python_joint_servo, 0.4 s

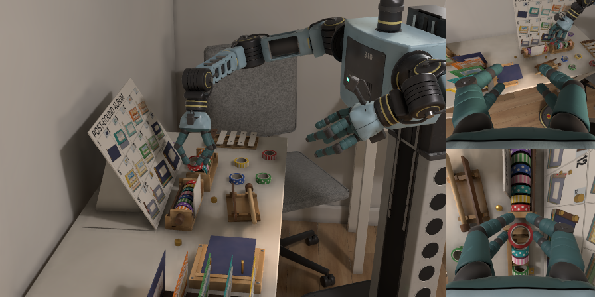R joints 74 34 -78 83 -97 69 -108, 566 -82 102, 16 34 -93, 90 -43 0, 16, tips 19 -17 129, 19 16 129, -19 27 131, -19 -28 131. L joints 63 126 -59 132 150 -40 38, 401 330 317, 65 -54 -53, -64 -77 0, 56, tips 19 36 131, 19 -36 131, -19 -36 131, -19 36 131. Torso joints 683. Base. Camera 942 1350 814, -28 -87 -42, -95 31 0
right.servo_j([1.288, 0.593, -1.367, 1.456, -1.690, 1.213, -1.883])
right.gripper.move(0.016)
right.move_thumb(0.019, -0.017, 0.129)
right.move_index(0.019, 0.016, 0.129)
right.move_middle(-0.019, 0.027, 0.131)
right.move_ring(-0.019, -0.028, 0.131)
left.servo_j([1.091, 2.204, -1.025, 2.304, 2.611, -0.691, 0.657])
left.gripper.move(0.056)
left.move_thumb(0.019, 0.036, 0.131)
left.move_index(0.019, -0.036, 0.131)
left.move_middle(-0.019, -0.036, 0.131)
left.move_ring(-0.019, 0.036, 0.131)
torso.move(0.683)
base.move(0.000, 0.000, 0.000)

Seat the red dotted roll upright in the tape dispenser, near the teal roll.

right.servo_j([1.225, 0.967, -1.278, 1.731, -1.570, 1.174, -2.001])
right.gripper.move(0.000)
right.move_thumb(0.019, -0.007, 0.125)
right.move_index(0.019, 0.000, 0.122)
right.move_middle(-0.019, -0.001, 0.121)
right.move_ring(-0.019, 0.000, 0.121)
left.gripper.move(0.057)
left.move_thumb(0.019, 0.037, 0.131)
left.move_index(0.019, -0.037, 0.130)
left.move_ring(-0.019, 0.037, 0.131)
